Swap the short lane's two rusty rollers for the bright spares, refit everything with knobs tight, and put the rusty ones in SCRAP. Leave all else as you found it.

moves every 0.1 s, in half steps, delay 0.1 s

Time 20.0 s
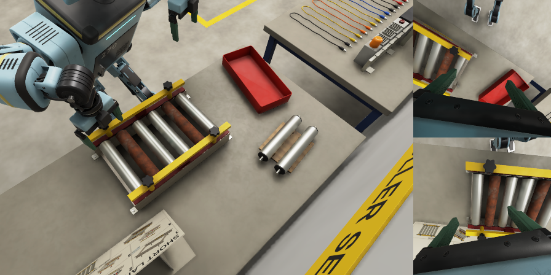C560 R434665345500600500550500586110e356609350 L490647443500600500551500586110e506611515

hold
B502498495
B507491481
B514482464
B519475449
B522470440
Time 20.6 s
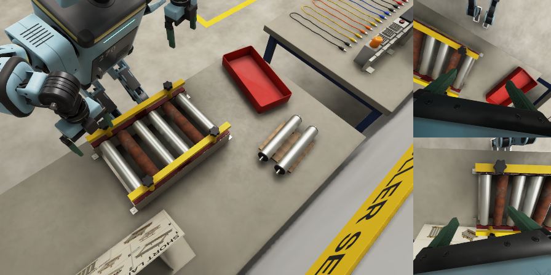C560 R421665333500600499559501581110e345609345 L487647425500600500559500581110e510611495

B523469437
B522471441
B518476450
B513483465
B506492483
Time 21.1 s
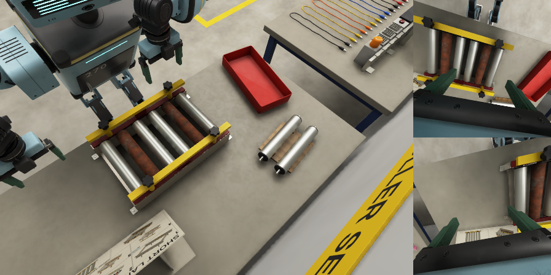C560 R391666311500600500574500568110e319610339 L474647387500600501574500567110e511611452

hold
hold
hold
hold
hold
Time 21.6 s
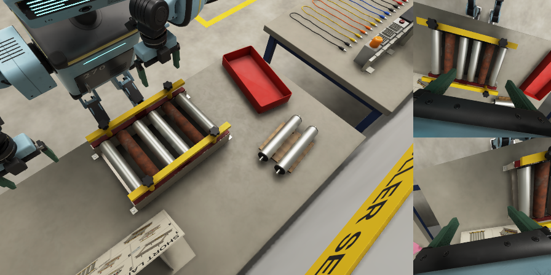C560 R391665311500600500574500567110e318609339 L474647387500600500574500567110e511611451

hold
hold
L498520516500508500500
L498544532500516500500
L498564550500524500500
